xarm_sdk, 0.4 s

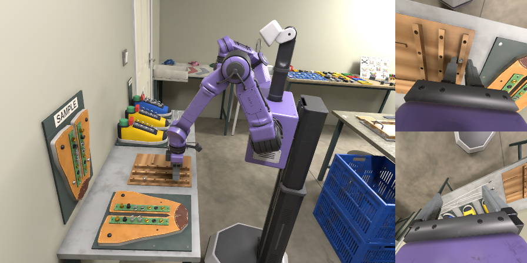R 325 -224 318, 0 0 -100, 0 100 0, 94. L 400 265 43, 0 0 -100, -28 96 0, 23. Base. Camera 141 1113 707, 19 -87 -45, -97 -25 8
right.set_servo_cartesian([325.2, -223.8, 318.0, 179.9, 0.0, -180.0])
right.set_gripper_position(850)
left.set_servo_cartesian([399.6, 265.2, 43.3, 180.0, 0.1, -163.5])
left.set_gripper_position(208)
base.move(0.0, 0.0, 0.0)

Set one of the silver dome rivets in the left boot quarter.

right.set_servo_cartesian([325.6, -223.8, 317.9, 180.0, 0.0, -180.0])
left.set_servo_cartesian([400.0, 264.5, 28.9, 180.0, 0.2, -163.6])
